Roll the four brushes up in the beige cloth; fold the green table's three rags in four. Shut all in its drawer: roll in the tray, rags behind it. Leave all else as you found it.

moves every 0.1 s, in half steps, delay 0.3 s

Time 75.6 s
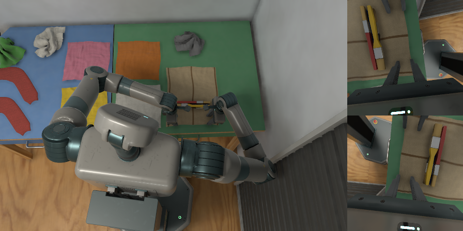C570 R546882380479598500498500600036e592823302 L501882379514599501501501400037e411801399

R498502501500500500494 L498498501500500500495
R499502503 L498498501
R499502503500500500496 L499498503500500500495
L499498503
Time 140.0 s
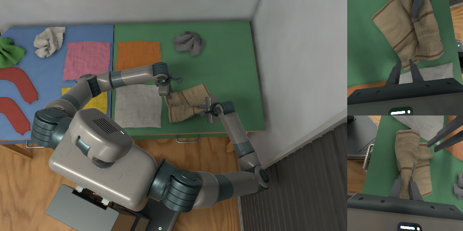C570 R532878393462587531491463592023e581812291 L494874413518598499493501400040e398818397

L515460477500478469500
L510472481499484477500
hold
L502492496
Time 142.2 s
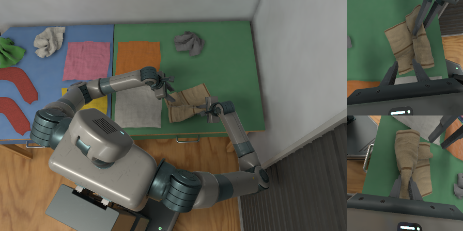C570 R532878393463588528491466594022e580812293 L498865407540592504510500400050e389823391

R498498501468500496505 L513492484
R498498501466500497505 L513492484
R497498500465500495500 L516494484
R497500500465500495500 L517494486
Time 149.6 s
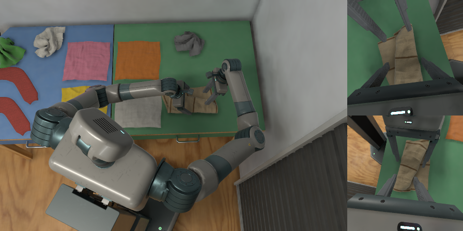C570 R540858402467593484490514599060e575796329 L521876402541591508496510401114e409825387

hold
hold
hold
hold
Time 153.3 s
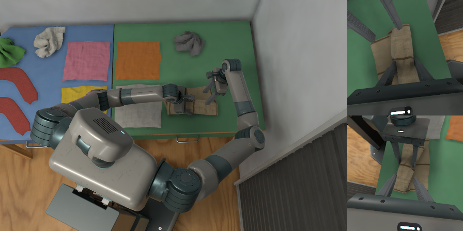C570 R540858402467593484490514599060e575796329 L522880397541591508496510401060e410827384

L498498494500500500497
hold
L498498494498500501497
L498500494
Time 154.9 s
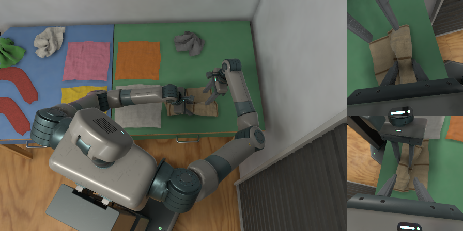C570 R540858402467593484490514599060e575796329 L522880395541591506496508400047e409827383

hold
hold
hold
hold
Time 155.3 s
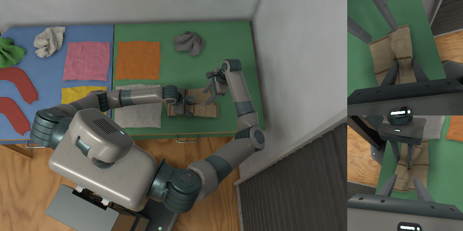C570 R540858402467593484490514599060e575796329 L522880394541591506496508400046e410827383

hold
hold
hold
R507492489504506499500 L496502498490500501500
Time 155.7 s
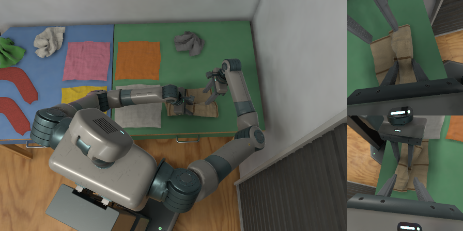C570 R540858402467593484490514599060e575796329 L522880395541591506496509400046e410827383

R516488479510514499500 L496498495477500501500
R522484471514518501500 L496496493469500503500
R521486466516518500500 L497494490466500503500
R517488467517516502500 L497492487463502502500
R511492470517512502500 L498492488464502501500
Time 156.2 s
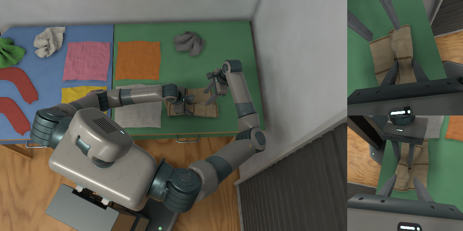C570 R541857400467594488495511599060e579797323 L522880395541591500496502400047e410827384

R507496471517508502500 L497492490464500501500
R501498470518504500500 L498492488464500501500
R498502470520502499500e523504437 L497494490464500501500
R494504471520500499500 L498492491464500501500
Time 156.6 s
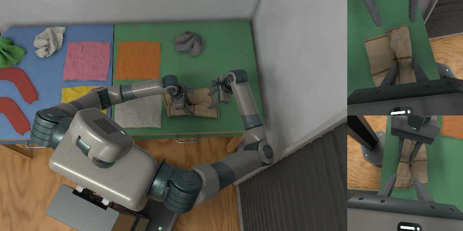C570 R545855395466594501504500600060e585799311 L522878393540589480496480402046e412825386

R494504474520500499500 L498490491464500501500
R492506475520498499500 L498488491464500501500
R491504476518500500500 L498488488466500500500
R491504476518500500500 L498488488466500500500
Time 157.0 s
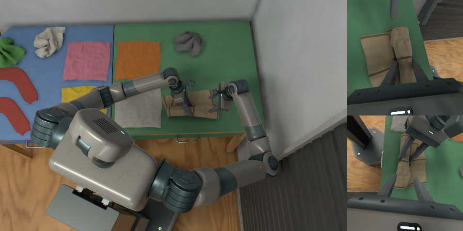C570 R545856391466594511504490599060e588800300 L522878391539585464496462407046e415823387

R490504479517500499500 L498490488467500501500
R490504482517500499500 L498490491467500501500
R489504483516500500500 L497490490467500501500
R489506483514500501500 L498490491466500500500
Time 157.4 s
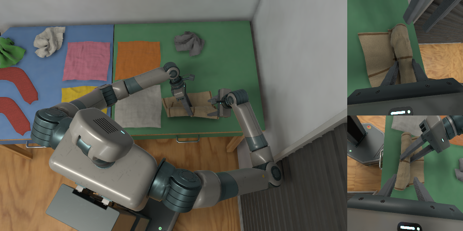C570 R544857387467592521504479598060e590801290 L522876389539576447497444417046e419822388

R492506484513500500500 L497492490464500501500
R493504485514500498503 L498492488464500501500
R494504484514500498500 L498492488466500503500
R496502485513500500500 L497492490467500501500
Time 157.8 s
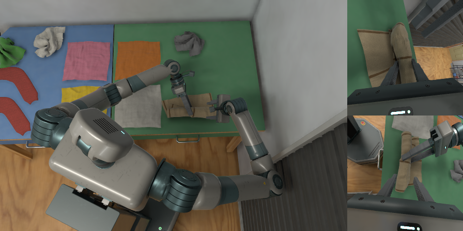C570 R542858384467590529504470595060e590802283 L522875388538564434497429430046e425820388

R494504484511498501500 L497492490467500501500
R497504487510500499500 L497492490469500500500
R497504490507500499500 L496494493477500501500
R496500495
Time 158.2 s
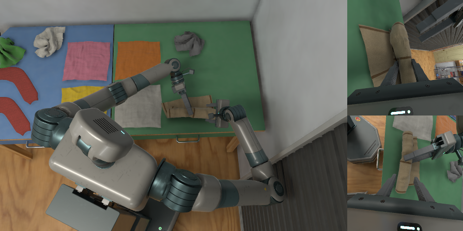C570 R542859381467587537504462593063e591802276 L522874386538548421498415448046e433816388

hold
hold
L496496498
hold
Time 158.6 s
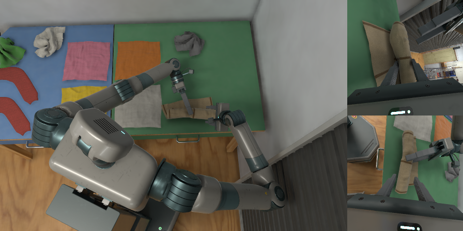C570 R542860380467586539504460591063e591802273 L522874386538540416498410457046e439812389

hold
hold
L496494495
hold
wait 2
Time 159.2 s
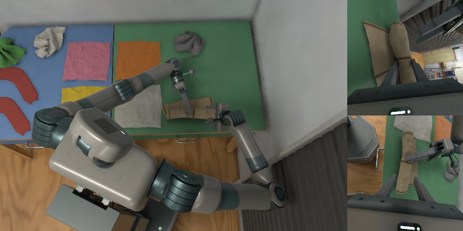C570 R542860380467586539504460591063e591802273 L522874386537540416498410456046e439812389

hold
hold
hold
hold
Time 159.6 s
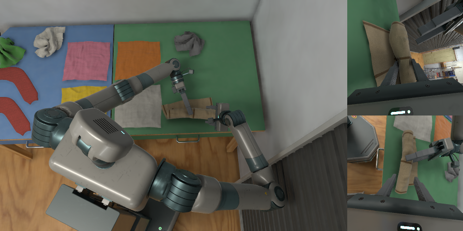C570 R542860380467586539504460591063e591802273 L521874385538540416498410456046e438813389

hold
hold
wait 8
R489526512497500500505
R480550522494500499504
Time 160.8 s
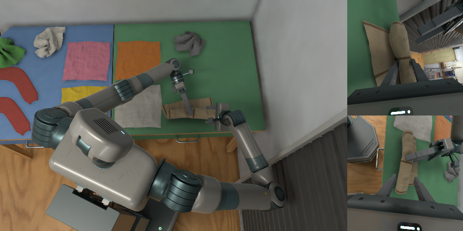C570 R542860380467586539504460591063e591802273 L522874385538540416498410456046e438813389

R473564530493500501500
R473560527
R477552522
R479544518
R485536513
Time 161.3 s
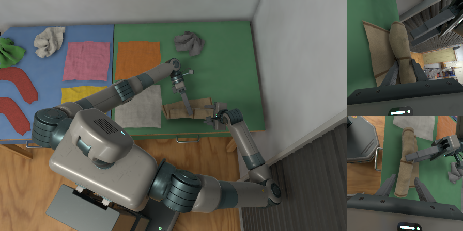C570 R539867384467587537504462593067e587807279 L522874385538540416498410456046e438813389

R488526510502500499496
R493516504
R494510502502500499496
hold
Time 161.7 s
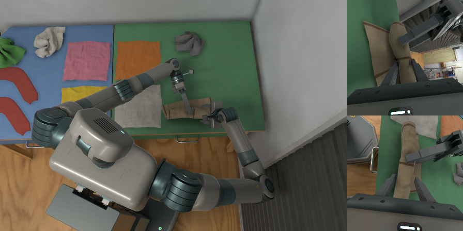C570 R536875387467587536504463593067e583811282 L522874385537540416498410456046e438813389

R497504500500500500496
hold
R497502497500500500496
hold
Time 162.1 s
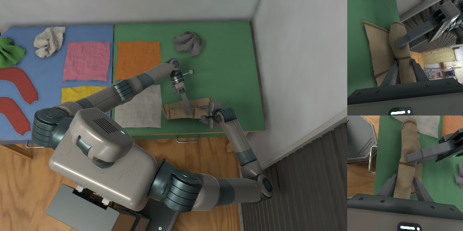C570 R536877388467587537504462593055e583812282 L522874385538540416498410456046e438813389

R497500497500500500496
hold
R499498498500500500496
hold
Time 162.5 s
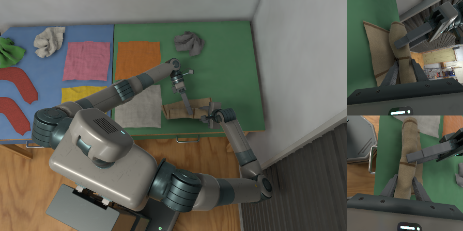C570 R535878388467587537504462593047e582812282 L522874385538540416498410456046e438813389

R497498500500500500496
R497498500
R497498500500500500497
hold
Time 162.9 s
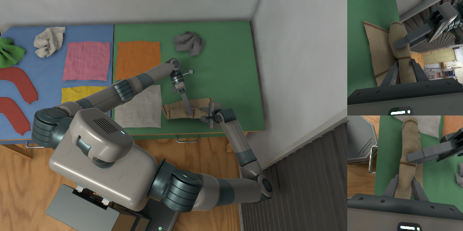C570 R536878387467587537504462593039e583812282 L522874385538540416498410456046e438813389

R497498500500500500496
hold
R497498500499500498497
L496496498
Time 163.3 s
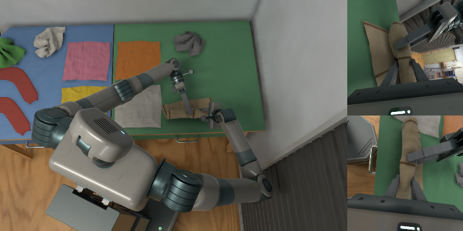C570 R536878388467587537504463593032e582812282 L522874385538540416498410456046e438813389

hold
hold
hold
R499498498502500499496
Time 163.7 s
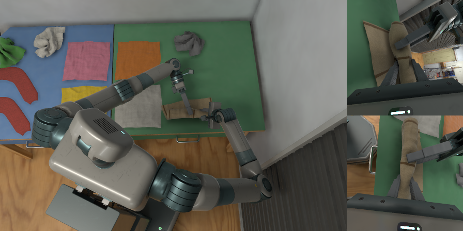C570 R535878388467587536504463593030e582812282 L521874385538540416498410456046e438813389

hold
R499498498500500500496
hold
R497498500500502500496
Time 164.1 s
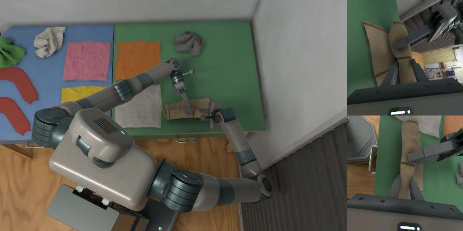C570 R536878388468587537503462593028e582812282 L521873385537540416498410457046e438813389

hold
R496498498501502502500
hold
hold
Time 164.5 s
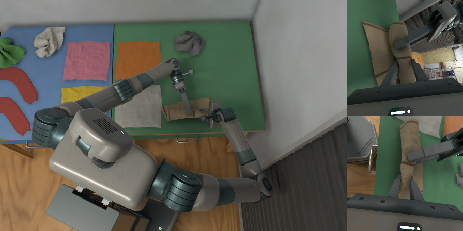C570 R536878388468587537503462593028e582812282 L521874385537540416498410457046e438813389

hold
hold
hold
hold
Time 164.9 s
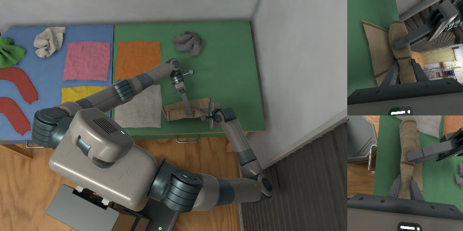C570 R536878388467587536503462593028e583812282 L521873385537540416498410457046e438813389

hold
hold
hold
hold
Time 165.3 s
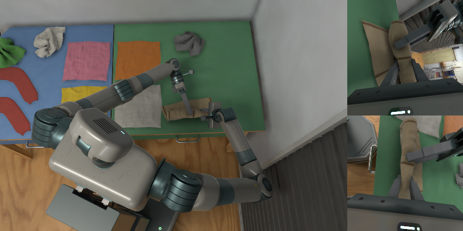C570 R536878388467587537503462593028e583812282 L521874385537540416498410457046e438813389

hold
hold
hold
hold
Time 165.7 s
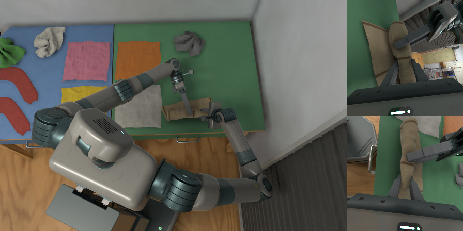C570 R536878388467587536503462593027e583812282 L521874385537540416498410456046e438813389

hold
hold
hold
hold
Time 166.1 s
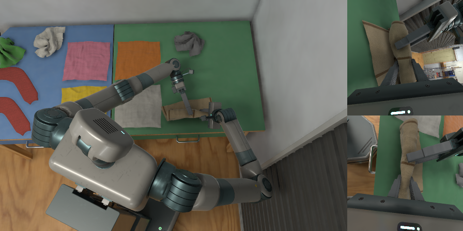C570 R536878388467587536503462593027e583812282 L521874385537540416498410456046e438813389

hold
hold
hold
hold
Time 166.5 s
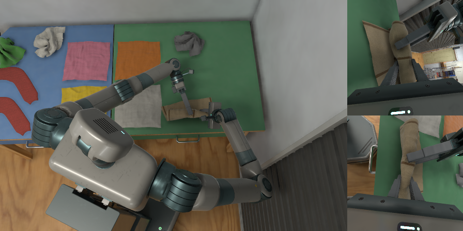C570 R536878388467587537503462593027e582812282 L521874385537540416498410456047e438813389

hold
hold
hold
hold
hold
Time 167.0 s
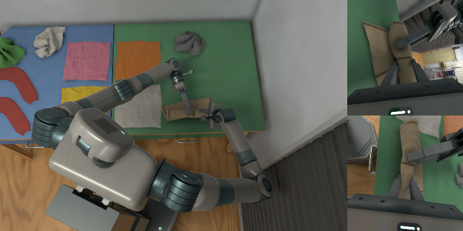C570 R536878388467587537503462593027e582812282 L521874385537540416498410456047e438813389

hold
L496496495
L498494494500500500516
L498492494
R497498500500500500505 L496488495
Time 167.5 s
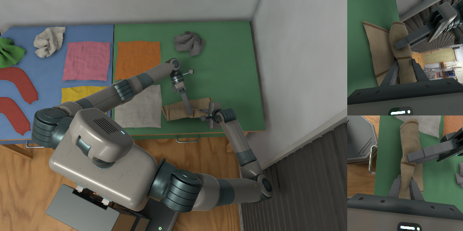C570 R536878387467587537504463593027e582812282 L521874386537540416498410456047e438813389

L491490505
L489486515
L483480530
L478476542
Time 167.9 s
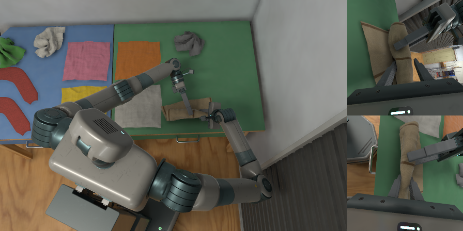C570 R535878387467587536503463593027e582812282 L521872385537540416498410456063e437814389

L474474547
L473474546502500499503
R497496500497500500500 L474476540504500499500
R497496500492500499500 L475474536513500500500
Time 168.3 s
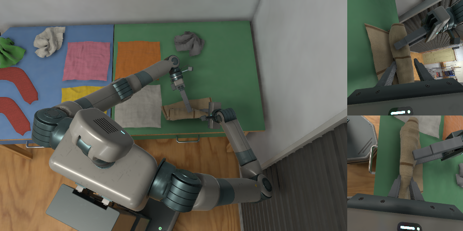C570 R536878388467587536503463593026e582812282 L519870390537540416498410456063e437810392

R497496500484500500500 L477472532521500500500
R497498497474500501500 L476472531530500498503
R499498498470500502500 L478472526537500498500
R497498500464500501500 L480474522543500498500e425516513
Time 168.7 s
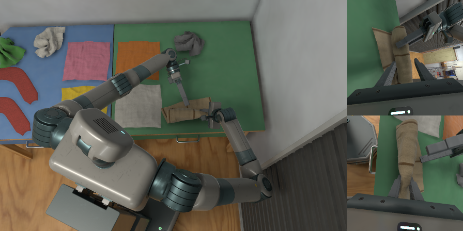C570 R535878388467588533504466594026e582812284 L515865398537545419498413451066e432810395

R497498500464500501500 L483476517544500497500
R497496500464500501500 L488482510543500498504
R499496498466500500500 L491488502539500496500
R499496498467500501500 L496490495536500496503
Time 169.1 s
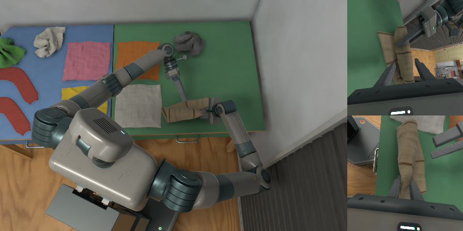C570 R535878388466593516504484599026e581810295 L512861403538562431498427432069e419814397

R499496498469500500500 L498492488534500497500
R499496498469500500500 L502494483533500499500
R497496500469500500500 L500494479533500499500
R499496498467500501500 L501496476530500498505
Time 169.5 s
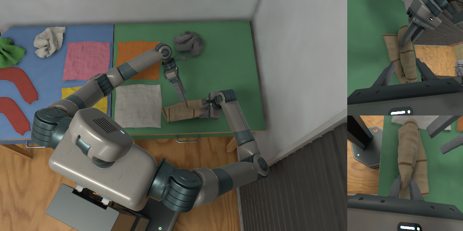C570 R535878388466594498504503600026e579808306 L511860403539575447497443418076e411816397

R498496501467500501500 L499496474531500497500
R498496501469500500500 L501496476531500497500
R499498498469500500500 L500496479533500499500
R499496498469500500500 L499498480534500500503
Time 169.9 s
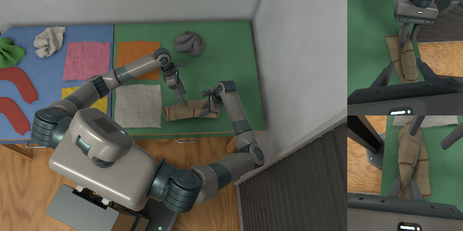C570 R536878388465592481504522597026e574807317 L512860399539584462497460408081e407818396

R497496500469500500500 L499500480536500499500
R497494500469500500500 L499500480536500499500
R498494501469500500500 L497502481536502499500
R498494501470500502500 L496500483534502497500
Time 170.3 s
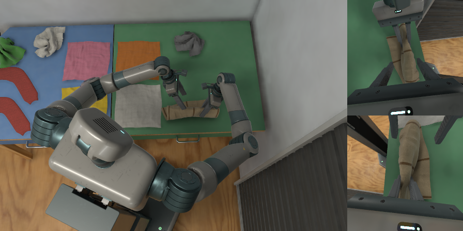C570 R536878388464587466504537593026e568804328 L512859397540589477497476403084e404820394

R498494501477500501500 L497500487524500498500
hold
hold
R499498496
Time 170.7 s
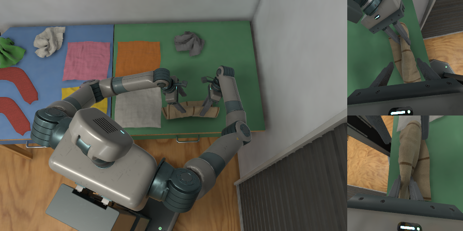C570 R536877389463579451503554584026e560801340 L512860394540591495496496400084e403822392

hold
hold
hold
hold
